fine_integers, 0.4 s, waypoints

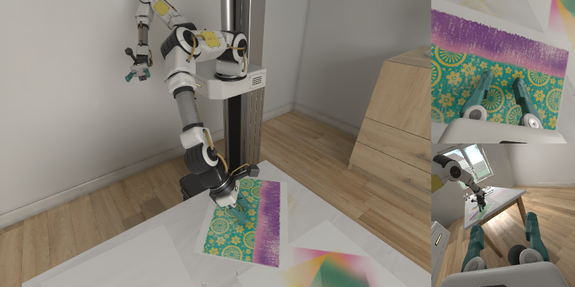R 343 -93 977, 44 90 -7, 89 -45 -13, 72. L 327 592 777, -37 40 -84, 74 68 0, 35. Camera 597 904 1271, -44 -71 -56, -83 55 -5
34336,-9311,97711,-16319,-8780,-14064,7200,32654,59179,77715,-10434,-23834,-3100,3493

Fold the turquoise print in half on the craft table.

34361,-9229,97717,-16320,-8785,-14071,7200,31498,55924,77385,-7829,-26506,-1506,3500
